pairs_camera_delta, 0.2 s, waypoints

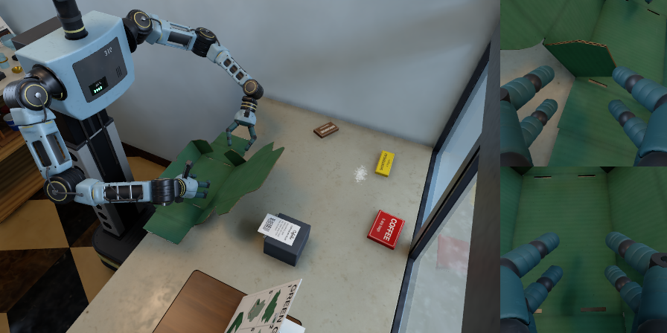R -179 62 1251, 35 -4 94, 89 34 -31, 41, tips 19 -30 132, 19 28 132, -19 29 132, -19 -29 132. L -45 -84 1372, -26 97 -4, -96 -26 -5, 51, tips 19 33 131, 19 -34 131, -19 -34 131, -19 33 131. Base. Camera 1024, 0 -68 -73

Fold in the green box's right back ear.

R: position x=-26 y=+48 z=-60 rotation rx=-0.6 ry=-1.1 rz=-0.7 grip=+18 thumb thumb_x=+0 thumb_y=-8 thumb_z=-1 index index_x=+0 index_y=+10 index_z=-1 middle middle_x=+0 middle_y=+10 middle_z=-1 ring ring_x=+0 ring_y=-10 ring_z=-1 | L: position x=-24 y=-18 z=-17 rotation rx=+0.7 ry=+9.7 rz=+0.6 grip=-9 thumb thumb_x=+0 thumb_y=-5 thumb_z=+0 index index_x=+0 index_y=+5 index_z=+0 middle middle_x=+0 middle_y=+5 middle_z=-1 ring ring_x=+0 ring_y=-5 ring_z=+0 | base forward=-1 left=+0 turn_left=+0.0
